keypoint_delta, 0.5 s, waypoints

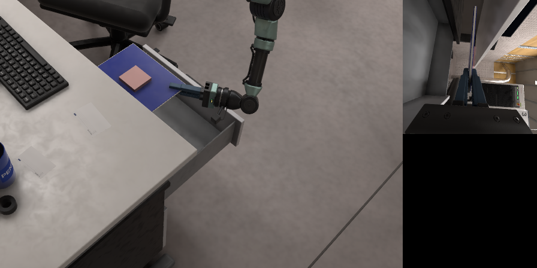R 7 1223 1026, -98 0 20, 0 -100 0, 7. Camera 1815, 6 82 57, 100 -8 0

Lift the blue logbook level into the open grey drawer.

R488558488501506500500515500
